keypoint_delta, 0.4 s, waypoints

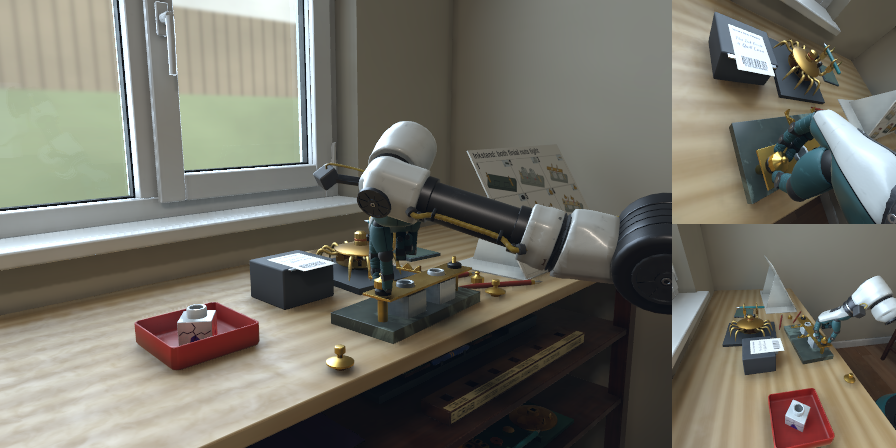R 69 231 792, 0 100 0, -1 0 100, 17, tips 11 30 124, 24 63 125, 6 61 124, -10 43 56, -22 42 51. Base. Camera 317, 0 18 98, 100 2 0

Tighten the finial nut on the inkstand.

R498499499496500518502500489t509518495i499492498m500495498r500499500l500500500 B500500500
